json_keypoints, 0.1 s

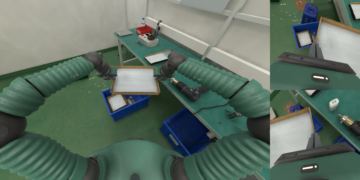R 568 -155 883, 51 7 -86, 0 -100 -9, 3. L 570 154 881, 49 -9 -87, 0 -100 10, 3. Base. Head 0 52. Camera 109 2 1334, 61 0 -79, 0 -100 0
{"right": {"points": [507.4, -163.5, 985.9, 568.2, -143.6, 883.7, 568.1, -166.2, 881.8]}, "left": {"points": [511.3, 164.4, 985.6, 569.9, 142.9, 882.5, 570.0, 165.4, 880.3]}, "base": [0.0, 0.0, 0.000], "head": [0.000, 0.909]}

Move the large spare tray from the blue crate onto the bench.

{"right": {"points": [507.1, -165.2, 986.1, 567.1, -146.4, 883.4, 567.1, -166.3, 881.7]}, "left": {"points": [510.4, 161.6, 986.0, 570.0, 142.2, 883.2, 570.0, 162.1, 881.4]}, "base": [-20.7, -16.6, -0.092]}
